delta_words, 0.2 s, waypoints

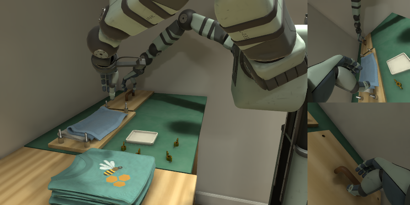R -139 317 1199, -1 100 1, -96 -1 28, 39, tips 13 13 104, 18 66 105, 4 65 105, -11 66 102. L -123 173 631, -5 98 21, 18 22 -96, 34, tips 12 -16 104, 17 -63 106, 3 -63 105, -11 -64 102. Base. Camera 378, 0 31 95, 100 1 0

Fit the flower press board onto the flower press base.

R right 1 down 24 tipaway 0t500500500i500500500m500500500r500500500 L right 0 open 1t500500500i500500500m500500500r500500500 B500500500
